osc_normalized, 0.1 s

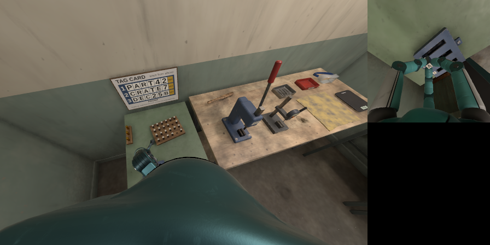R 257 234 102, -2 -3 -100, -72 -69 4, 11, tips 0 -14 152, 12 7 152, -12 7 152. Base. Camera 99 9 844, 53 7 -84, 12 -99 0

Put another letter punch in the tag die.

[-0.009, 0.000, -0.018, -0.002, -0.004, 0.016, 1.00, 0.000, 0.000, 0.000, 0.000, 0.000, 0.000, 0.000, 0.000, 0.000, 0.000, 0.000, 0.000]
